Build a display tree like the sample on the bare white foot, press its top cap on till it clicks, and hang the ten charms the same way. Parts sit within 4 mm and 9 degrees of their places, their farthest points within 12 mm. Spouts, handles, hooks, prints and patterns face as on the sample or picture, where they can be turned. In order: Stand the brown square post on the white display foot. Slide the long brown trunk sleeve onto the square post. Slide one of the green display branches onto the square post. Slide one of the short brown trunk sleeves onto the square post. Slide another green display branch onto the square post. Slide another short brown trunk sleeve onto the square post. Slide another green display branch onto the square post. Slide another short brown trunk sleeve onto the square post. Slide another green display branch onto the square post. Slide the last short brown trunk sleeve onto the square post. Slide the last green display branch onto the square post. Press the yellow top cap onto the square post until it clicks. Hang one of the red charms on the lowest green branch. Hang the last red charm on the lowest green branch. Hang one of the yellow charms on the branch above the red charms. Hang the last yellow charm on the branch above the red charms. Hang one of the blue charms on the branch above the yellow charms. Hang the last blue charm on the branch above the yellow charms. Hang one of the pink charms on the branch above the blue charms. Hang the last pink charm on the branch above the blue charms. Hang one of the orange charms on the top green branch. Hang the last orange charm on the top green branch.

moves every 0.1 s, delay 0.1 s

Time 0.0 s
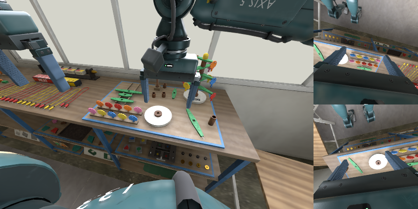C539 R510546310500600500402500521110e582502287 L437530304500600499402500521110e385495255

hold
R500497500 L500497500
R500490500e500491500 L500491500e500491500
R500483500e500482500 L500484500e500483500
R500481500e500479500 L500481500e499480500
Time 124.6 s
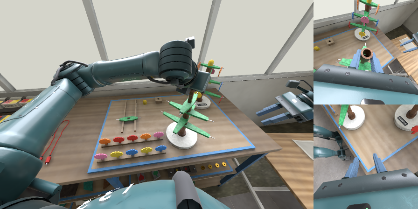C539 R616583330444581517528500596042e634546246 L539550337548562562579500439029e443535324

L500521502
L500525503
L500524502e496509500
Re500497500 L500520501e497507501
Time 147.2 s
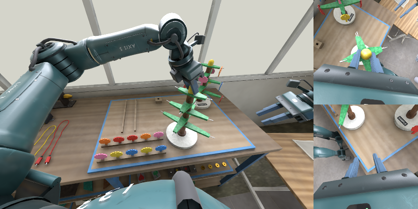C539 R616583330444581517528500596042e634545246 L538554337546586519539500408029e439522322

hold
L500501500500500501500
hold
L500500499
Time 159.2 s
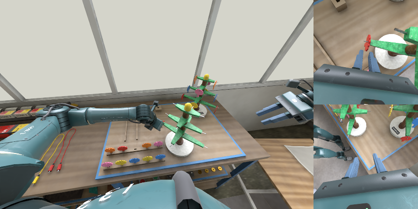C539 R616583330444581517528500596042e634545246 L505623348530587538577501436017e417566312

L470497489495511504500
L463507487494514505500
L456511484494517505500
L451514480495518506500
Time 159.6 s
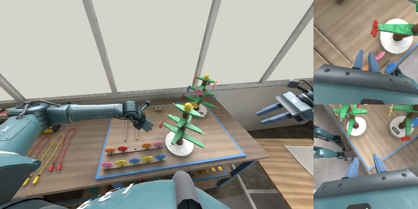C539 R616583330444581517528500596042e634545246 L491622343531592526564500424017e405559308

L449515477496519506500
L450514476496519507500
L451511475496519507500
L453510474497519508500
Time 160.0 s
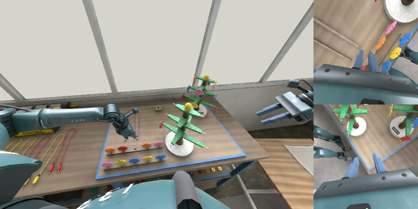C539 R616583330444581517528499596042e634545246 L471627333528595513542500409017e391555297

L455507475498518506500
L463505480499516503500
L473505485500513500500
L484508491500509499500
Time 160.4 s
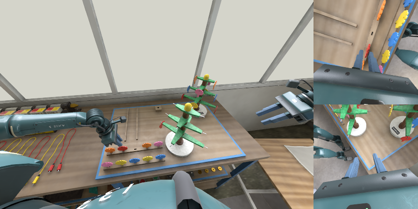C539 R616583330444581517528499596042e634545246 L454630324524597505519500402017e382550285

R500500500 L491511495500505499500
L496508498500502499500
hold
hold
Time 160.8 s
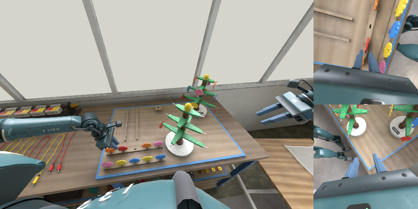C539 R616583330444581517528500596042e634545246 L450633322526596503513500401017e380549281

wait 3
L500506500
L499512500499501500500
L499518500
L500519500
